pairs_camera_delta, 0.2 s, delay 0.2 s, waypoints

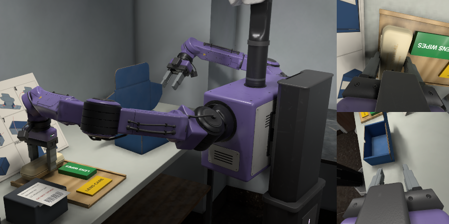R 4 -114 1768, -47 80 -37, -78 -19 60, 50. L -397 165 1339, -1 94 33, 89 16 -42, 61. Base. Camera 1475, 1 -95 -33

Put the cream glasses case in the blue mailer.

R: position x=+1 y=+0 z=-1 rotation rx=-0.2 ry=+0.3 rz=+0.0 | L: position x=+7 y=-58 z=-16 rotation rx=+0.2 ry=-0.3 rz=+0.0 grip=-10 | base forward=+0 left=+0 turn_left=+0.0
